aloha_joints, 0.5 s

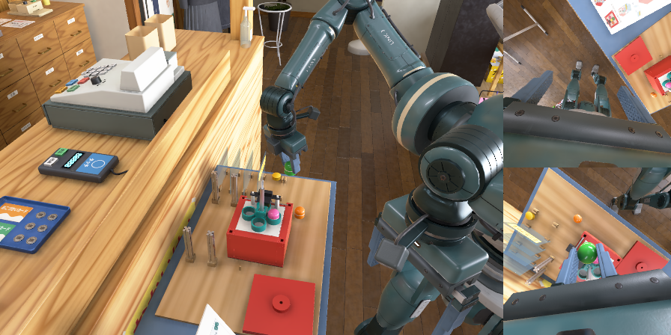R joints -12 128 -10 122 -60 68 11, 282 -402 274, -27 -4 -96, -18 98 1, 30. L joints 112 30 -82 99 -68 105 -106, 406 94 448, 0 0 -100, 0 -100 0, 110. Torso joints 492. Base. Camera 717 275 876, -34 -72 -61, -91 42 1
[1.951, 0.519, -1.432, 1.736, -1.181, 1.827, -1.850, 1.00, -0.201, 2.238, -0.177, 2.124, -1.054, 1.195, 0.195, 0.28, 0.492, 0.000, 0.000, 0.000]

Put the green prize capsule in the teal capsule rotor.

[1.951, 0.519, -1.432, 1.735, -1.180, 1.828, -1.850, 1.00, -0.517, 2.337, 0.210, 1.937, -1.100, 1.259, -0.294, 0.00, 0.492, 0.000, 0.000, 0.000]
